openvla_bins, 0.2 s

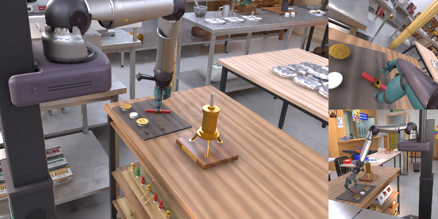R -27 -20 1584, -5 89 45, 0 -45 89, 57, tips 15 11 124, 23 83 126, 7 82 126, -10 40 66, -22 39 59. Base. Camera 750, 5 -89 -45

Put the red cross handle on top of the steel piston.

127 137 133 128 128 128 107 128 131 128 128 125 128 128 125 128 128 128 128 128 128 128 128 128 128
